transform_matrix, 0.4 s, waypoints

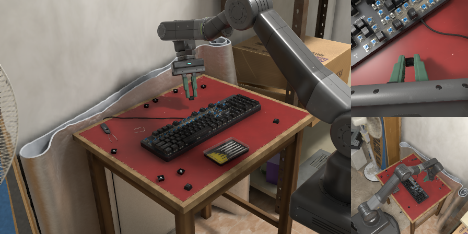R 669 -31 53, -40 27 -88, 55 84 1, 16. Base. Camera -246 918 710, 63 -60 -49, -71 -71 -5
matrix: -0.739 0.546 -0.395 0.669 0.474 0.838 0.270 -0.031 0.479 0.012 -0.878 0.053; gripper: 0.016
base: 0.000 0.000 0.000

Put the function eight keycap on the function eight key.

matrix: -0.880 0.001 -0.476 0.649 -0.003 1.000 0.007 -0.005 0.476 0.008 -0.880 0.062; gripper: 0.013
